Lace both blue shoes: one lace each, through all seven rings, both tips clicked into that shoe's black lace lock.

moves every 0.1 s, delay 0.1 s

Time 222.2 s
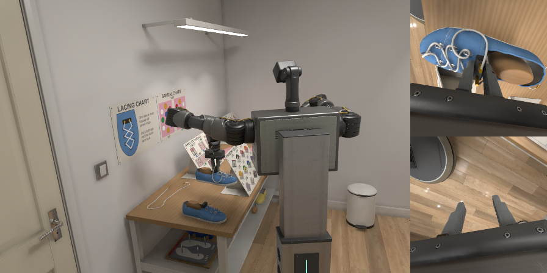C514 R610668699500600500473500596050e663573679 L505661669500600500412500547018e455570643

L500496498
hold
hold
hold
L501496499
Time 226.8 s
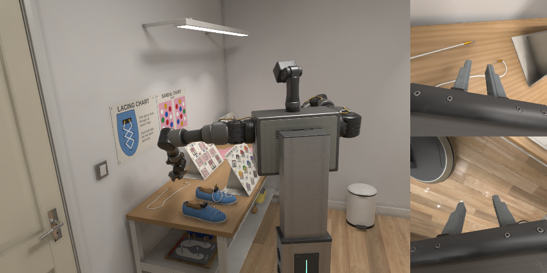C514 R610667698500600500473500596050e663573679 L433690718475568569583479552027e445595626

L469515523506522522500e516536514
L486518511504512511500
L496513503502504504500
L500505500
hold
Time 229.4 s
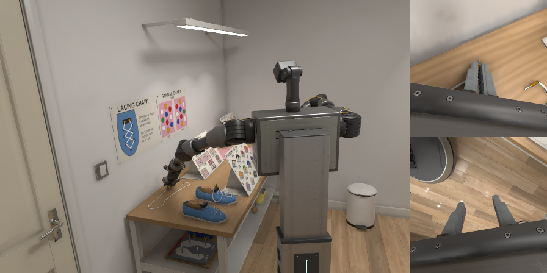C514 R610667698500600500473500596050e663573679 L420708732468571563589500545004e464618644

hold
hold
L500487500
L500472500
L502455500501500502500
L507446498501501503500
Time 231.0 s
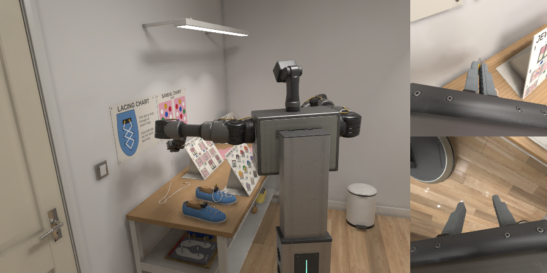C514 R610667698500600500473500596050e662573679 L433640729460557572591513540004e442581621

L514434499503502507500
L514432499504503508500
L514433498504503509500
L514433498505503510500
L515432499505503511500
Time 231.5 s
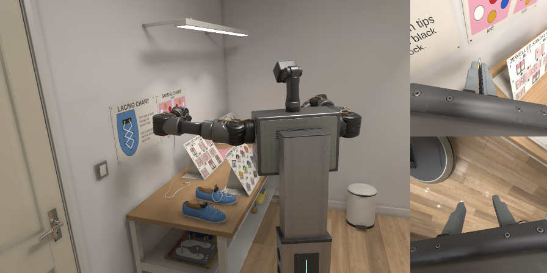C514 R610667698500600500473500596050e663573679 L440607728457547577590523536004e441573617

L515432499506503512500e504479503
L515432499506504512500
L515431498506504513500
L515431497506504513500
L515432497506504512500
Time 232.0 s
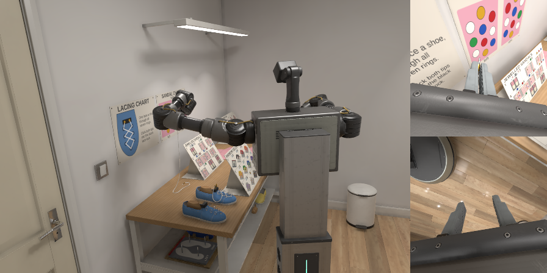C514 R610667698500600500473500596050e663573679 L448574727455530584586538533004e442564618

L515432498506504512500
L516433498506504513500e506479501
L516433498506504513500e506478499
R500499499 L516432497507504513500
R496497495501500502500 L516432496506504512500
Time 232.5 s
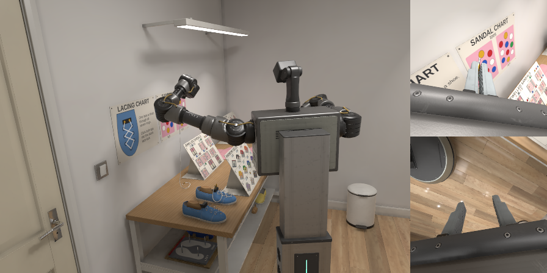C514 R610667698500600500473500596050e663573679 L455541725457511589579552532004e445554619

R492494491502500505500 L516432496506505512500
R490492488503500507500 L516433497506505512500
R490491488503500507500 L517432497507505513500e509479499
R491492489502500505500 L517431496507504513500
R492493491502500505500 L517434496507504513500
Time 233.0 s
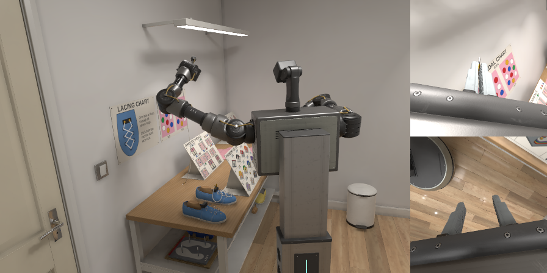C514 R606664694491600504474494596050e667573679 L463509724463493593570564532004e450545620

R493494492502500504500 L515440496506504511500
R493495493501500504500 L513448497505504510500
L509463498504502507500
R498499498 L505478499503501504500
L502491499
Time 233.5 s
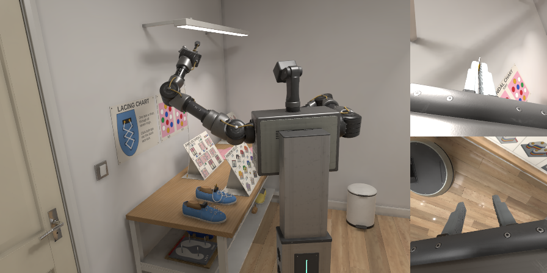C514 R603662691486599506474490596050e669572678 L469484722470480593561572534004e455536620

hold
hold
hold
hold
hold
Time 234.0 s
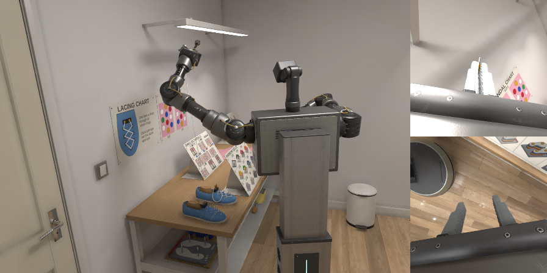C514 R603662691486599506474490596050e669572678 L469483722471479593560572535004e455535620

hold
hold
hold
hold
B498500501
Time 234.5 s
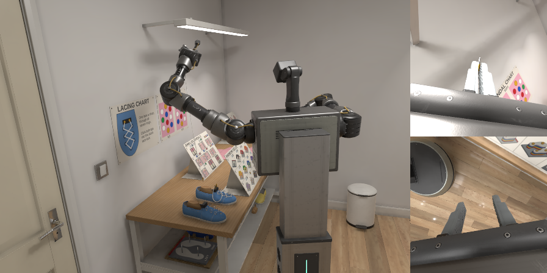C514 R603662691486599506474490596050e669572678 L469483722471479593560572535004e455535620

L501499500 B491500506
B478500516
R500498497501500500500 B464499527
L498497488 B452498537
R498496492 B443498542
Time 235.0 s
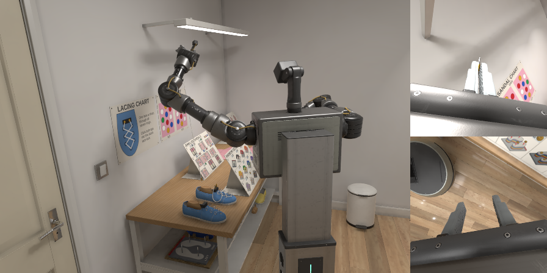C514 R599663685486599505471491595050e665572673 L464484713467480592559572537004e454535608

L498496488 B437497544
L501498497 B435497545
B437497544
B442498538
B451498533
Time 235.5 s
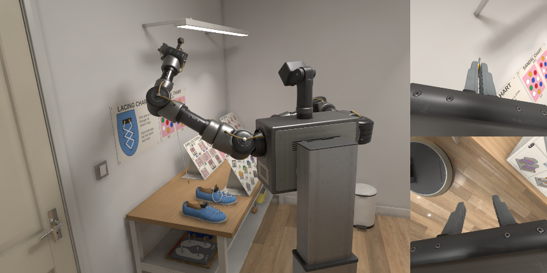C514 R582662651485599504456490589050e650572652 L444482655454479586553571546004e451535554

B464499525
L500501504 B478499516
R500502505 L501502509499500500500 B491499507
L501503512 B501499509
L501502510 B508500521
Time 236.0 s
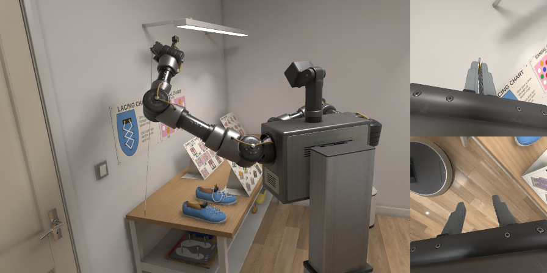C514 R576661632485599503449489585050e643572639 L438482625447479582549571550004e453535526

L499501503 B513500538
L496500494 B518500551
R496499496 L494500492 B521501562
B523501572
L499500501 B525501577
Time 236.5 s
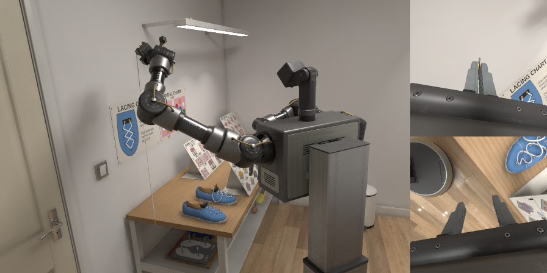C514 R554662635484599500436490576050e623572650 L419482606434479572540572557004e450535512

R500500501 B526501578
L502499500 B526501580
B524501576
L500500497 B523501570
B520501560
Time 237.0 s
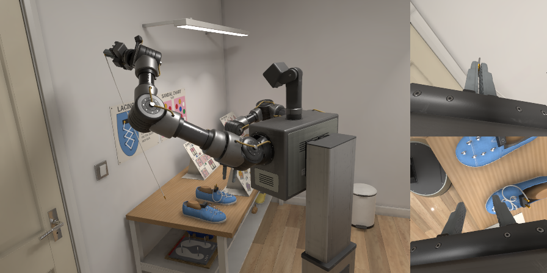C514 R518662630485599496418490556050e581572663 L396483567417480552524572565004e451535483

B516501548
R502500502 L503499503 B510500534
L504498503 B505500518
R504499501
L504498502
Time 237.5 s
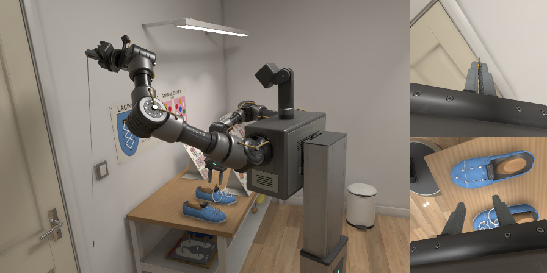C514 R502662624486599494411490545050e556572665 L388483546411480541515572568004e455535467

hold
hold
hold
L499500499
hold
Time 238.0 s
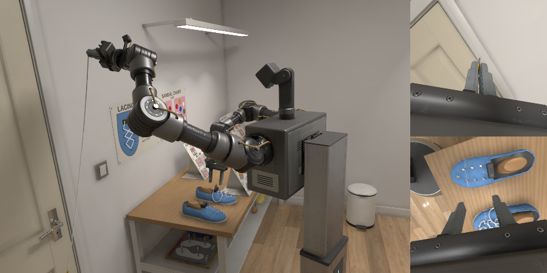C514 R503662624486599494412490545050e556572665 L389483547411480541515572568004e455535468

hold
hold
hold
hold
hold
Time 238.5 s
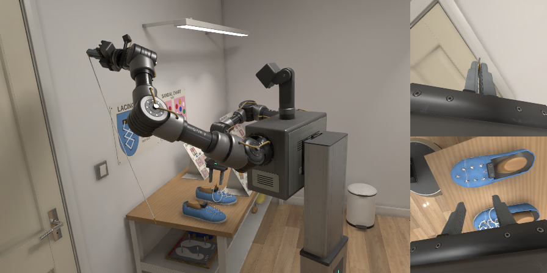C514 R503662624486599494412490546050e556572665 L389482547411480541515572568004e455535468

hold
hold
hold
hold
hold
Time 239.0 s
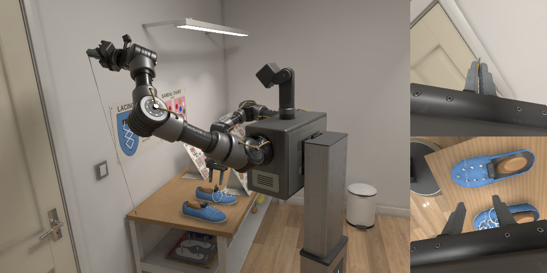C514 R503662624486599494412490546050e556572665 L389482547411479541515572568004e455535468

hold
hold
hold
hold
hold
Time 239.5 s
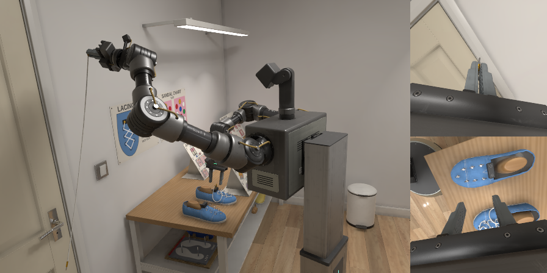C514 R503662624486599494412490545050e556572665 L389482546411479541515572568004e455535468

hold
hold
hold
hold
hold
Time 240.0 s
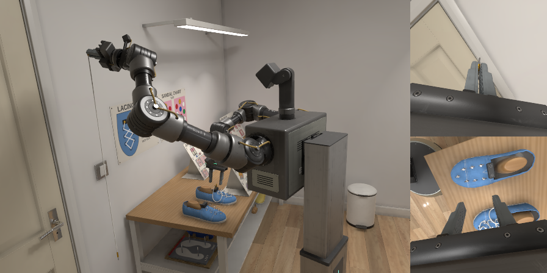C514 R503662624486599494412490545050e556572665 L389482546411480541515572568004e455535468

hold
hold
hold
hold
hold
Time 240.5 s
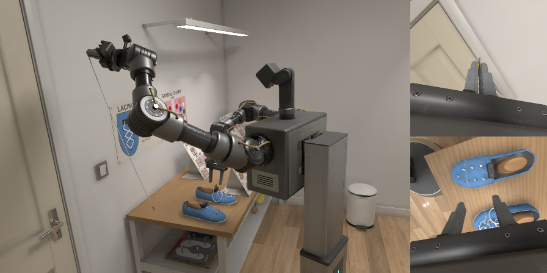C514 R503662624486599494412490545050e556572665 L389482547411480541515572568004e455535468

hold
hold
hold
hold
hold
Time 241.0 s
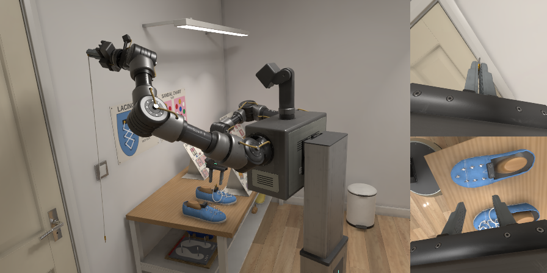C514 R503662624486599494412490545050e556572665 L389482547411480541515572568004e455535468

hold
hold
hold
hold
hold
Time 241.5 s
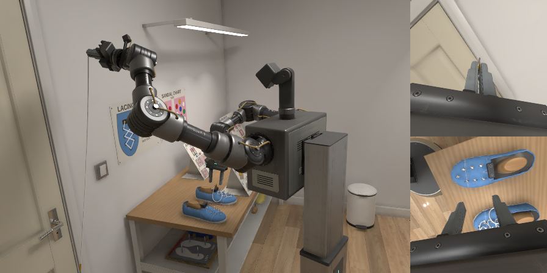C514 R503662624486599494412490545050e556572665 L389482546411479541515572568004e455535468

hold
hold
hold
hold
hold
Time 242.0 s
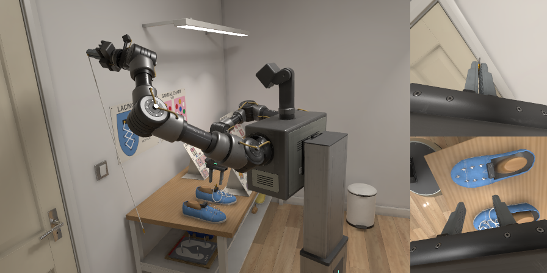C514 R503662624486599494412490545050e556572665 L389482546411480541515572568004e455535468

hold
hold
hold
hold
hold
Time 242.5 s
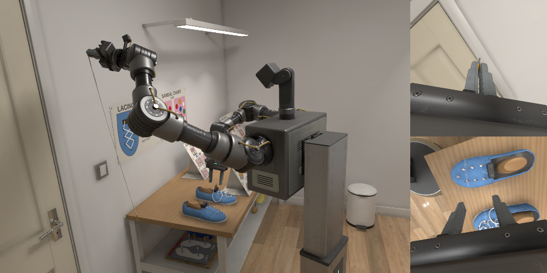C514 R503662624486599494412490545050e556572665 L389482547411480541515572568004e455535468

hold
hold
hold
hold
hold
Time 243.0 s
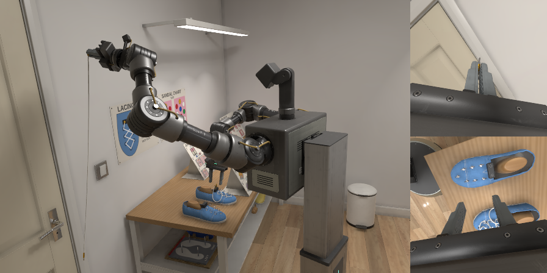C514 R503662624486599494412490545050e556572665 L389482546411480541515572568004e455535468

hold
hold
hold
hold
hold
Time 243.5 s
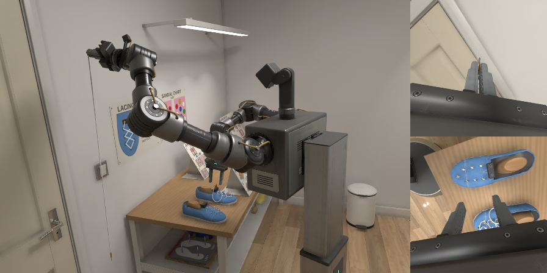C514 R503662624486599494412490545050e556572665 L389482546411479541515572568004e455535468

hold
hold
hold
hold
hold
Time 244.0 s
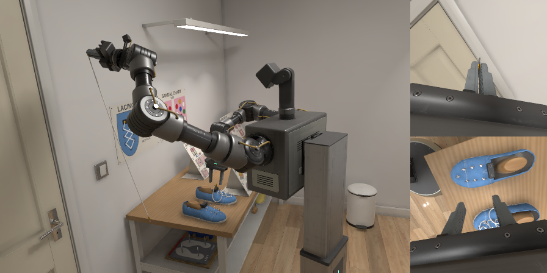C514 R503662624486599494412490545050e556572665 L389482547411479541515572568004e455535468

hold
hold
hold
hold
L508498520500503501500
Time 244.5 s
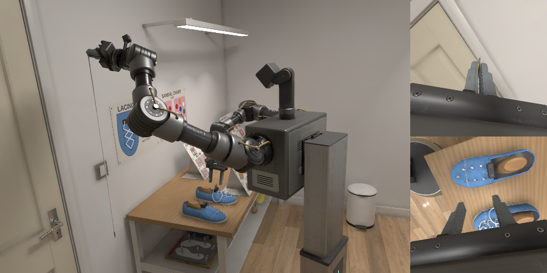C514 R503662624486599494412490545050e556572665 L389482546411480541515572568004e455535468

L515495540500505502500
L520494555500507503500
L521494557500507503500
L521494555501508503500
L520494552501508503500
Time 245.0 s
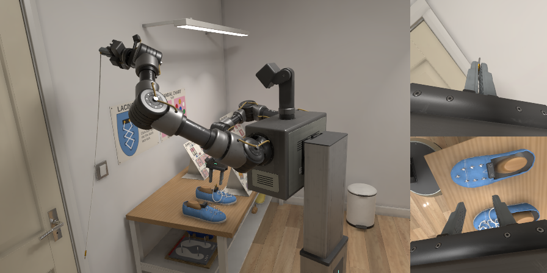C514 R503662625486599494412490546050e556572665 L397480567416476549519572567004e454531477

L520494550501508503500e501489528
L520495551500507503500
L521494553500507503500
L521495554500507503500
L520495553500508503500
